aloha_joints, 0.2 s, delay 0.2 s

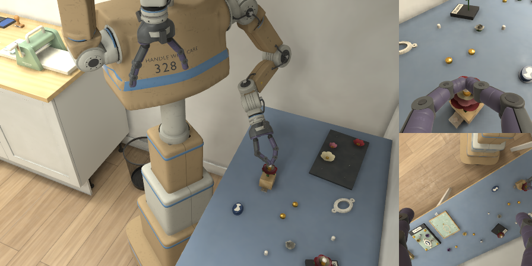R joints 166 7 -127 88 -84 75 57, 299 -175 608, 0 0 -100, 0 100 0, 126, tips 0 -74 146, 0 74 147. L joints 5 43 -75 115 49 -39 117, 356 212 119, 80 -17 -57, -21 -98 0, 0, tips 0 6 146, 0 -5 146. Torso joints 749. Base. Camera 1043 -509 1148, -63 38 -68, 52 85 0
[0.089, 0.753, -1.317, 2.008, 0.853, -0.678, 2.036, 0.00, 0.000, 0.006, 0.146, 0.000, -0.005, 0.146, 2.890, 0.114, -2.224, 1.532, -1.467, 1.303, 1.003, 1.00, 0.000, -0.074, 0.146, 0.000, 0.074, 0.147, 0.749, 0.000, 0.000, 0.000]

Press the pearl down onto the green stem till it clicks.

[0.092, 0.740, -1.316, 1.960, 0.827, -0.658, 2.071, 0.00, 0.000, -0.019, 0.131, 0.000, 0.032, 0.120, 2.888, 0.110, -2.228, 1.528, -1.466, 1.304, 0.999, 1.00, 0.000, -0.074, 0.146, 0.000, 0.074, 0.147, 0.748, 0.000, 0.000, 0.000]
